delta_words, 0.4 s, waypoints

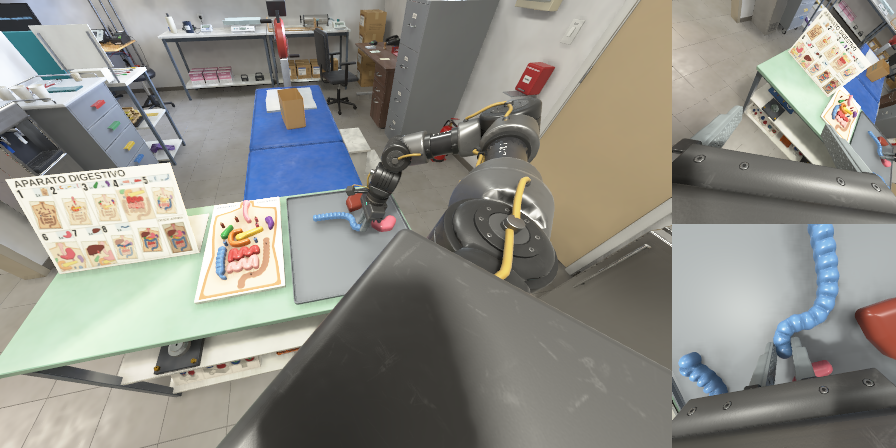R 94 600 522, -24 97 -4, -13 1 99, 22. L -526 273 -201, -36 63 69, 71 -29 64, 110. Base. Head -50 49. Camera 1487, 0 75 66, 100 0 0

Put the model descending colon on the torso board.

R left 59 up 39 near 32 cw 13 close 21 L near 1 B500500500
